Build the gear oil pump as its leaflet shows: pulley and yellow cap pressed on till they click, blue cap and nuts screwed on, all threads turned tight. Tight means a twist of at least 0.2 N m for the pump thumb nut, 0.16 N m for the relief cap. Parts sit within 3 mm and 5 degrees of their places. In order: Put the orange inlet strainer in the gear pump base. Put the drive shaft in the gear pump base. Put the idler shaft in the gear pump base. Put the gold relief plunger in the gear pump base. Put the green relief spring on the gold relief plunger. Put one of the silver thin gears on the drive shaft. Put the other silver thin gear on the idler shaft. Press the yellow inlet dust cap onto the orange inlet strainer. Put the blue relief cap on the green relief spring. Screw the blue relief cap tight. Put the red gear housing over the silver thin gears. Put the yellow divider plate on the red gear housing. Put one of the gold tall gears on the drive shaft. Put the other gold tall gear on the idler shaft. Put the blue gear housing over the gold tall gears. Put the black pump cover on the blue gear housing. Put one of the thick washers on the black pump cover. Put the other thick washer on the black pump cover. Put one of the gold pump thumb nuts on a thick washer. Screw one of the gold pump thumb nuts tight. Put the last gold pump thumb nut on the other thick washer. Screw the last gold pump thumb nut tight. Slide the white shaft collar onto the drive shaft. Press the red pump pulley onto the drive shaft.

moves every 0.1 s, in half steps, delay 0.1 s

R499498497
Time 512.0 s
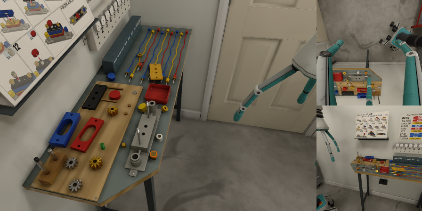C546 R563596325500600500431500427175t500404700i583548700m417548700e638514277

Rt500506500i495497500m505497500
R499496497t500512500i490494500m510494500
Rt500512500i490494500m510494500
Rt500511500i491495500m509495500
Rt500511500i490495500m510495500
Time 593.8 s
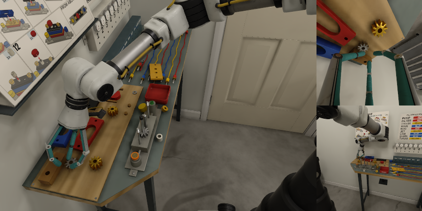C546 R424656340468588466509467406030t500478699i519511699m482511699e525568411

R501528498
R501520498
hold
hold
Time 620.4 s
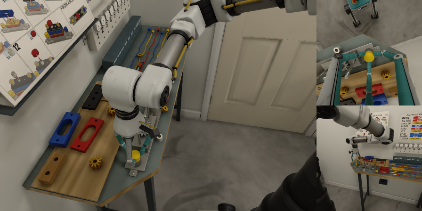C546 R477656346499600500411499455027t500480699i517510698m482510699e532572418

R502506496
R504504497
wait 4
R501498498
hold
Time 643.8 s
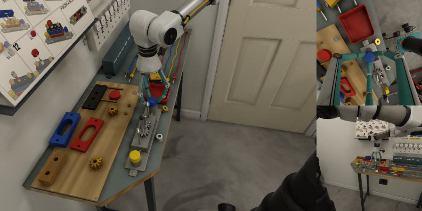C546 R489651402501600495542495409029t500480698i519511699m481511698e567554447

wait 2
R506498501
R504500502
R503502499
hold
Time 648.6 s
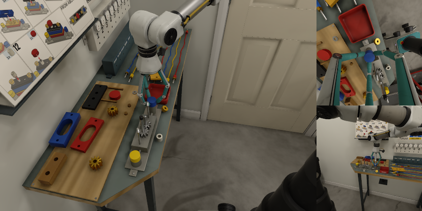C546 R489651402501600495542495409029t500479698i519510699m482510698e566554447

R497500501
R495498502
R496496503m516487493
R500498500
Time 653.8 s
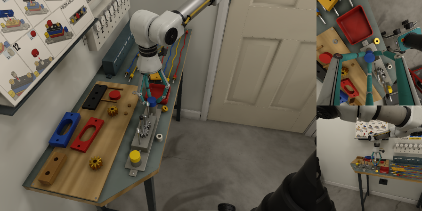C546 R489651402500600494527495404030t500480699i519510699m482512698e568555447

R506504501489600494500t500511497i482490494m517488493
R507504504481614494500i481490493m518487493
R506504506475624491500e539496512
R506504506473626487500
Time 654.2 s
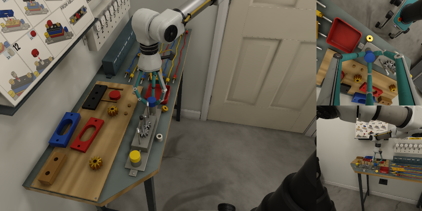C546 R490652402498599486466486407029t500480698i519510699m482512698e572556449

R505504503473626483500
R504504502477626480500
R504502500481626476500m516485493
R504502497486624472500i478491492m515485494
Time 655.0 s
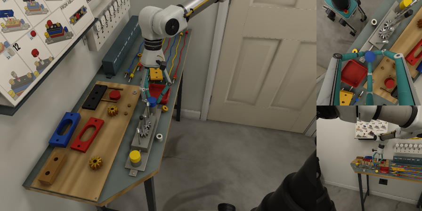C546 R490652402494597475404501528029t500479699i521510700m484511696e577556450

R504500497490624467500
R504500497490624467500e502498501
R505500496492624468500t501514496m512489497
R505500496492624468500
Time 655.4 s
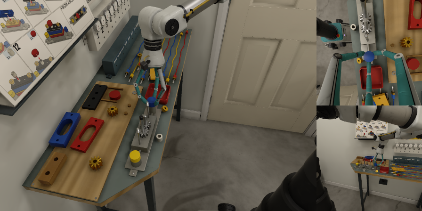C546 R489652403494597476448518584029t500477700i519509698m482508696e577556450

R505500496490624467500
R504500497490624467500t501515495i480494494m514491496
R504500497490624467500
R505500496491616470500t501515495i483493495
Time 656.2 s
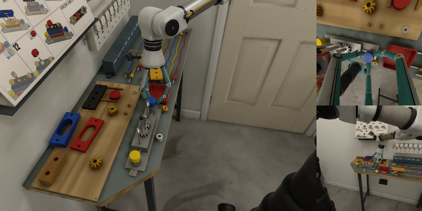C546 R490652403494597476555523580030t500477700i517509697m480508698e578558449

hold
R505500496497498501500t501512496i489494497m513494496
R505500496499492502500t500504499i496498499m504498499e499492502
R504498497500480504500t500499500i500500501m499500500
R502496496501462510500t500499500i500501500m498501500
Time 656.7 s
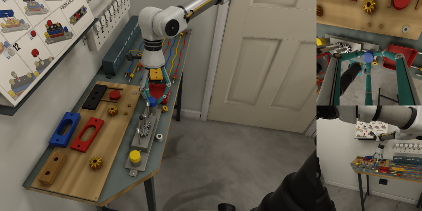C546 R490652403494597476552524582032t500475700i518510697m480508698e578557450

R502494496503428520500t500499500i501501500m498502500
R502492496505394528500t500499500i501500500m498502500
R502490496507372533500t500495499i505501500m496503500
R500490496509364534500i506502501m497504501
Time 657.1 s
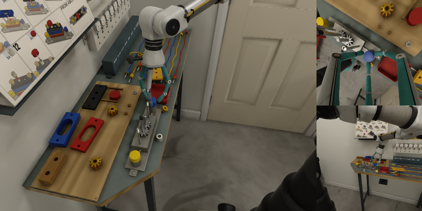C546 R490652402494597475500525597038t500472700i521512698m477510698e578557450

R500492496508362536500t500497500i507503502m497504501e501490503
R501494498509362537500i503502501
R501496498509362537500t500501500m499502500
R501496498509362537500i499500500
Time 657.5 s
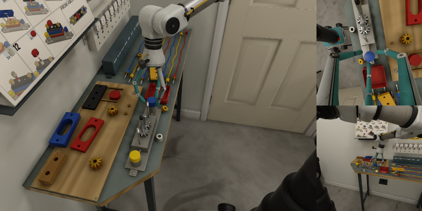C546 R490651402493597475426512566047t500469700i526515699m474514699e578555450

R501496498509360534500m500501500
R501496498509360534500
R501498498509362537500e497492501
R502498496509362537500
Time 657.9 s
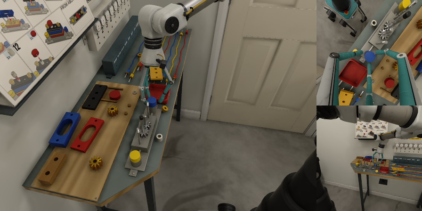C546 R490651402494596474400494500046t500470699i526515699m474515699e578556450

R502498496509362537500
R502496496509360537500
R501496498508362536500
R501496498509362534500
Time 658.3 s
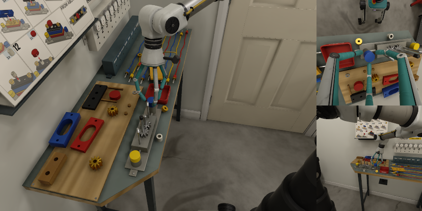C546 R490651402494596474444475421046t500470699i526515699m474515699e578555450

R501498498510362535500e497494501
R502498496509360537500
R502498496509360537500
R504498497508362536500
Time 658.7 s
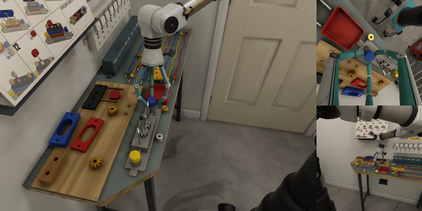C546 R490651402495596474525476406046t500470699i526515699m474515699e577554450

R502498496509362537500
R502500496509362537500e497494501
R502502496509362537500
R502502496509362537500
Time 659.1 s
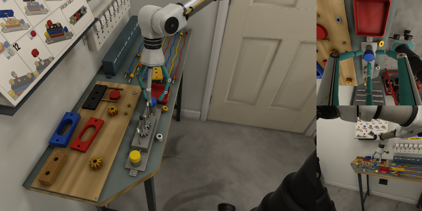C546 R490651402495597475583490446046t500470699i526515699m474515699e577554450

R501504498509362537500
R501504498509368534500
R501502498505406523500
hold
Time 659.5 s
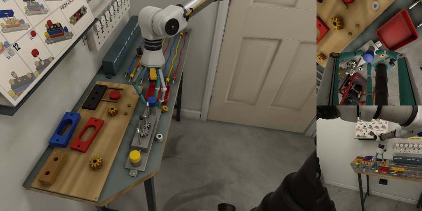C546 R490652402494597475595513528046t500470699i526515699m474515699e576554450

R502498496
hold
R502498496502500501500
hold
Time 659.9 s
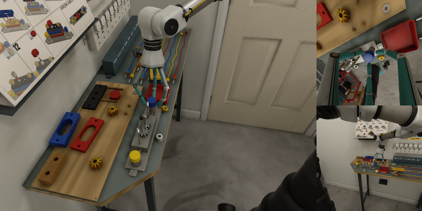C546 R490652402495597475593514534046t500470699i526515699m474515699e576554450

hold
hold
R502496496500504500500t500502500i498499500m502499500
R502496496499510497500t500508500i493496500m507496500
R501496498498524495500t500511500i490494500m510494500
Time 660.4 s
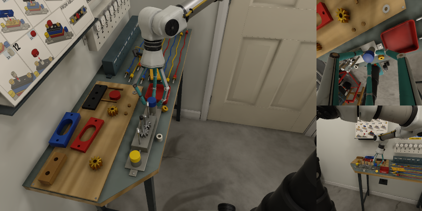C546 R490652402494597475593514533044t500471699i525514699m475514699e576554450

R501498498497540489500t500504499i495497499m505497499
R503498499495564484500t500508497i490494496m509495496e502496501
R503498499495588477500t500513495i483491493m516490493
R501498498494606474500t500514496
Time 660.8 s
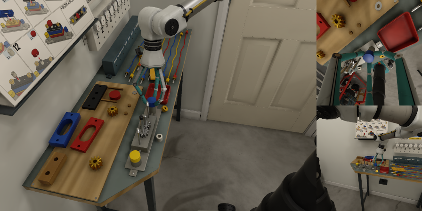C546 R490652402494597475599508507031t500477699i519510699m481511699e576554450

R502498496493618471500
R502496496492622468500t500512497m516489494
R502496496492624468500t500511497m515488494
R501496498490624467500e500500500
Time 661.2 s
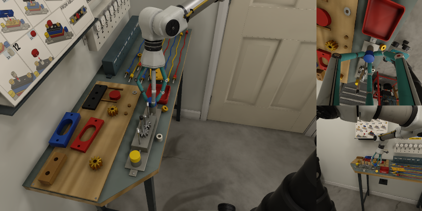C546 R490652402494597475581491443030t500479698i518510698m482513699e577555450

R502496496490626467500
R502496496490626467500t500510498i483492495m515486494
R502498496491626466500
R502498496490624467500
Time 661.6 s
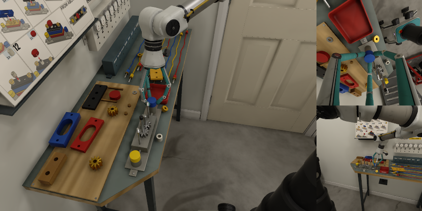C546 R490652402493597476519477404030t500479697i518511699m481513699e577555450

R499498497490624467500e500500500
R501498498490624467500
R501498498490624467500
R501500498490626467500i482492493m514486494
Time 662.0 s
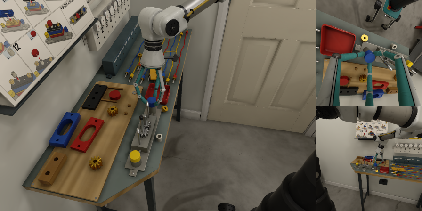C546 R490652402494597476446476419030t500479698i519510700m482512698e577555450

R501500498490626467500
R502498496490626467500i481494492m512486495e500500500
R502498496490624467500
R502498496490624467500
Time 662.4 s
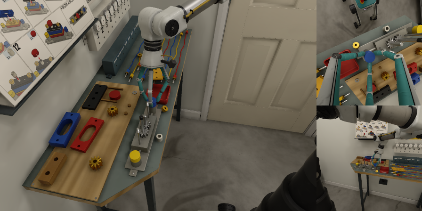C546 R489652402494597476403489479030t500478698i519510700m483511697e577556450

R504498497490624467500
R504498497490624467500t500509498i484495494m509491497
R504498497490626467500t500511497i482493493m511490496e500500500
R504498497490626467500m513490496
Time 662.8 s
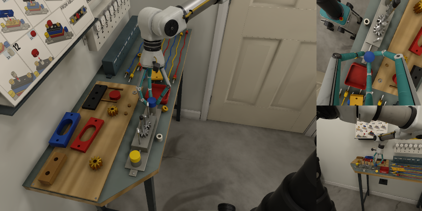C546 R489652402494597475414508550030t500477699i518511699m482509697e577557449

R504498497490626467500
R504498497490624467500
R504498497490624467500
R502498496490624467500
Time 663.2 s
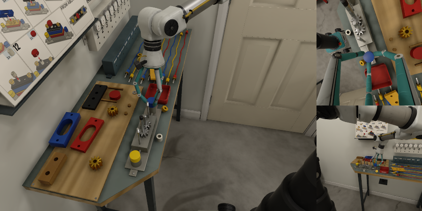C546 R489652402494597475472522593030t500477699i518510698m482509697e577557449

R502498496490624467500t500513496i484493495e500500500
R503500495490624467500
R505500496492618468500i486493496m515490495
R503500495494584478500
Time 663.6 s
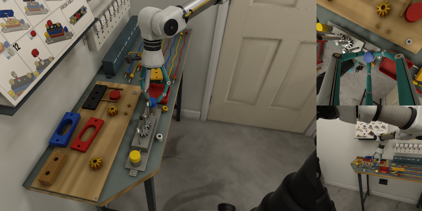C546 R489652402494597475546525585030t500477699i516510697m480510698e578558449

R503500495497546489500
hold
hold
Ri487493497
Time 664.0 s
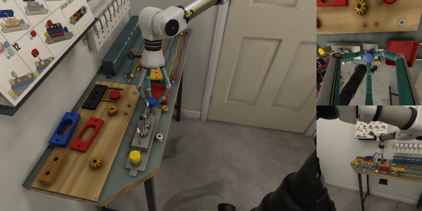C546 R489652402493597475570522568030t500477699i517510697m480510698e578558449

R502498496498498499500t500510497i490494498m512492496
R502498496498496499500t500503499i497498499m504497499
R502498496499490502500t500499500i500501500m499500500
R503498495500478504500t500499500i501501500m499501500
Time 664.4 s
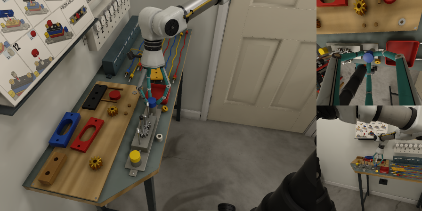C546 R490652402494597475569522569032t500476699i518511697m480510699e578558449

R502496496501462510500t500499500i501501500m498501500
R502494496504426518500t500498500i501500500m498502500
R500492496507392529500t500497500i502501500m497502500e499492502
R499490497509368534500i502500500e499490502
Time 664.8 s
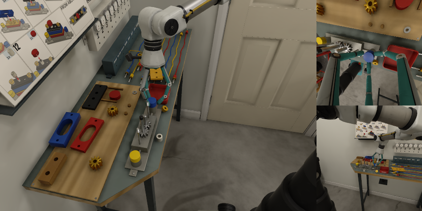C546 R490652402495596474537526589038t500473699i520513697m477512699e578558449

R499490497509360537500e501490503
R501490498509358537500i502500501m499501500e499492502
R502494496509358537500t500499500i503501501m498502500e499492502
R502494496509356537500i503502501
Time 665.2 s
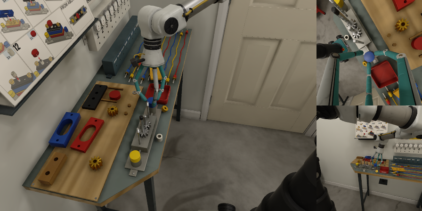C546 R490651402495597475454520586042t500472699i523513698m476513699e577556450

R501496498509356537500i503502501
R501496498509356537500t500499500
R501498498509358537500
R502498496509358537500i501500501m500501501
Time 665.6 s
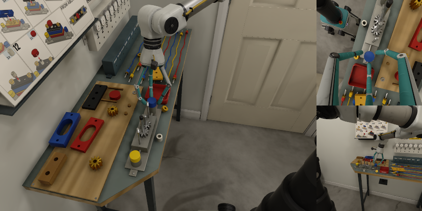C546 R490651402494597475405503532046t500470699i525515699m474514699e577556450

R502496496509356537500e499492502
R501496498509356537500
R501496498509356537500
R504498497509356537500
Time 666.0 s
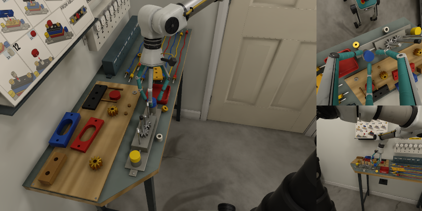C546 R490651402494597475421480441047t500470699i526515700m474515700e577555450

R502496496509356537500
R501496498509356537500
R501496498509358537500e499492502
R501498498509358537500
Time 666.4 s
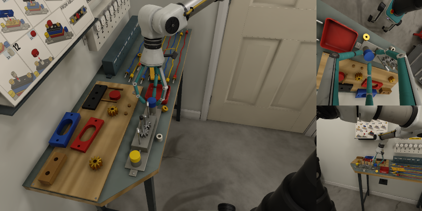C546 R490651402494597475497475403047t500470699i526515700m474515700e577555450

R501498498509358537500
R504500497509356537500
R502500496509356537500
R502502496509356537500e502496501
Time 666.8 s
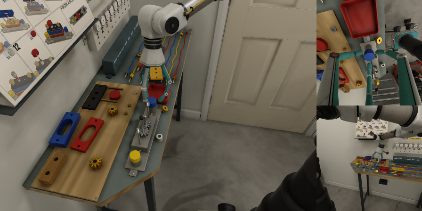C546 R490651402494597475567485427047t500470699i526515700m474515700e577554450

R502502496509356537500
R501502498509356537500
R501502498508364536500
R502502496506404526500
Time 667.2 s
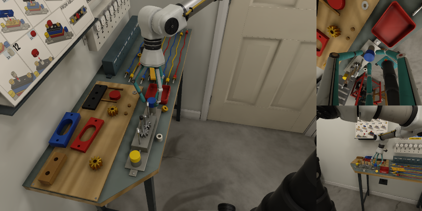C546 R490652402494597475600507503047t500470699i526515700m474515700e576554450

R502500496
R502498496502484505500
hold
hold
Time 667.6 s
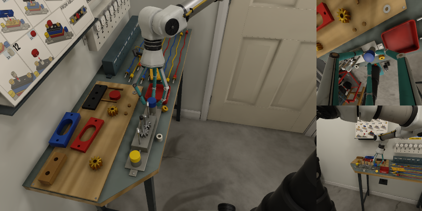C546 R490652402494597475593515534047t500470699i526515700m474515700e577554450

R501496498499504497500t500502501i497499500m503498500
R501496498499510497500t500507501i492496500m508495500
R501496498498524495500t500511500i490495500m510494500
R502498496499540490500t500505498i493496498m507496498e504494502
R502498496496566482500t500509497i488493496m512493496
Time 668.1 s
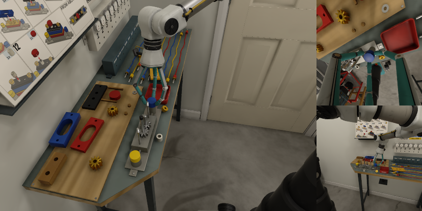C546 R490652402494596474596513526033t500477700i520511700m480512700e577554450

R502498496495588477500t500514495i481490492m518488492
R501496498493606471500i480491493
R502496496494616469500m518487492
R501496498492622468500m518486493
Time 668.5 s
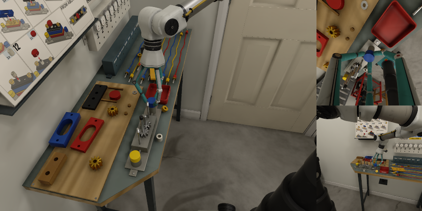C546 R490652402494597474597499475030t500479698i519510699m482513699e577554450

R502496496492624468500e502498501
R501496498490626467500i480492493m517485492
R502496496491626466500
R502498496491626466500
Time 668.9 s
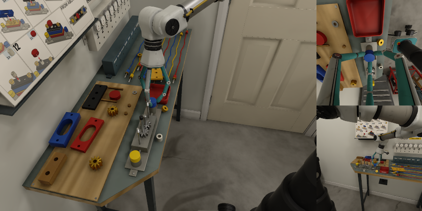C546 R489652402493597475554482418030t500480698i519510699m482513700e577554450

R502498496491624466500t500510498i480492493m517484492
R502498496490624467500
R502498496490624467500e500500500
R502498496490626467500
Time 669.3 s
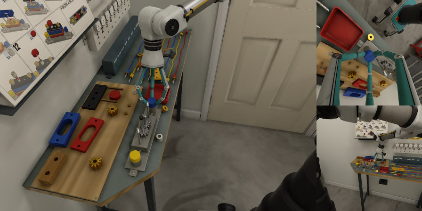C546 R490652402494597475490475404030t500479698i519511699m482513699e577555450

R501500498490626467500
R501500498490626467500
R501498498490624467500
R501500498490624467500e500500500
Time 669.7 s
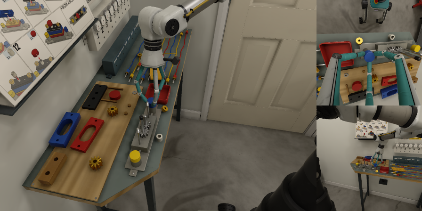C546 R489652402494597475418481446030t500478698i518512699m482511699e577556450

R501500498490624467500
R504500497490626467500t500513497i480490493m515487495
R504500497490626467500
R505500496491626466500t500514496i479491492m513488496
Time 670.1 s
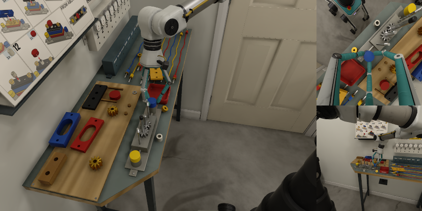C546 R489652402494597475400495507030t500477699i519511699m483510697e577556450

R505498496491624466500
R503498495490624467500e500500500
R503498495490624467500
R503500495490624467500
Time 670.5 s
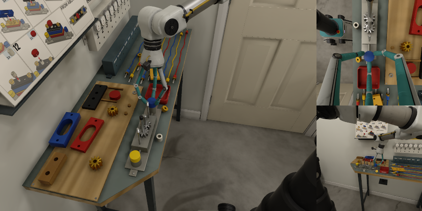C546 R489652402494597475439516578030t500477699i518511699m482510698e577557450

R503500495490626467500i481491493
R502500496490626467500i482490493
R502500496492626468500i484489494
R502500496490624467500e500500500
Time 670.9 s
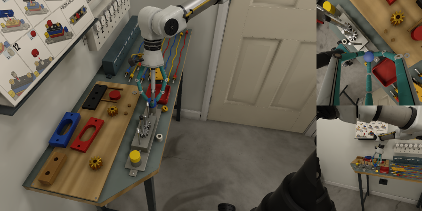C546 R489652402494597475511525596030t500477699i516511698m481509699e578558449

R503500495492618468500
R500500496494584478500i486489495m517489494
hold
R501498494497514496500t500515495i487489496
